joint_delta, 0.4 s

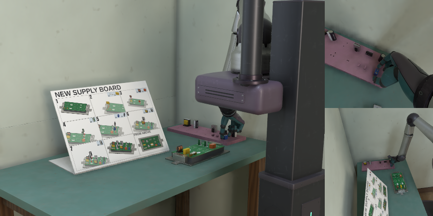R joints 45 73 14 102 36 -42 7, 468 -302 33, 31 3 -95, 12 -99 0, 18, tips 15 24 124, 15 69 125, 7 44 74, -10 40 66, -21 39 60. Torso joints 866. Base. Camera -822 1010 513, 78 -59 -20, -60 -80 0

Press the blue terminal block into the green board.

R500501500499500499500491t500507500i500493500m500500500r500500499l500500500 B500500500
